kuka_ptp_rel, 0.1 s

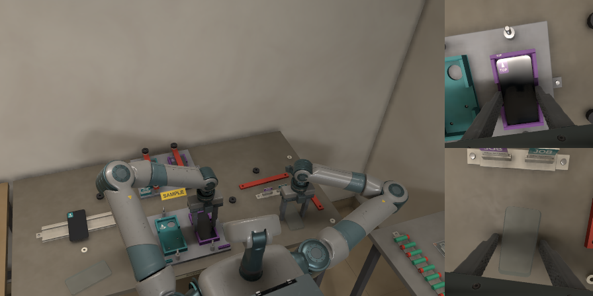R joints 108 80 -96 137 101 -96 67, 384 -394 14, 0 0 -100, -17 -99 -1, 81. L joints 122 11 -110 115 115 -66 88, 454 -26 39, 0 0 -100, -8 -100 0, 65. Torso joints 507. Base. Camera -544 415 1379, 68 -34 -65, -41 -91 5

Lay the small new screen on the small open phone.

R: PTP_REL {A1 -0.01, A2 0.18, A3 0.03, A4 -0.05, A5 0.11, A6 0.09, A7 -0.20}
R: GRIP(42.8)
L: PTP_REL {A1 0.07, A2 0.02, A3 0.09, A4 -0.03, A5 0.11, A6 -0.10, A7 -0.04}
L: GRIP(77.8)
